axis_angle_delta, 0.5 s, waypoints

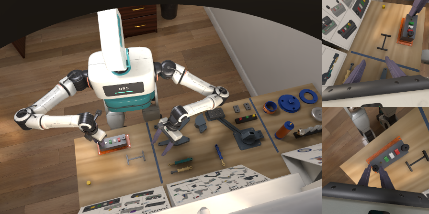R 334 -173 832, 0 0 -100, 61 79 0, 31. L 416 141 851, 25 -43 -87, -86 -51 0, 75. Base. Camera 877 108 2062, -50 5 -86, 13 99 -2

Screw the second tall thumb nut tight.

right position: 0.1 0.0 0.0; rotation: -0.01 0.00 1.00 61.0
left position: 0.0 0.0 0.0
base: 0.0 0.0 0.0
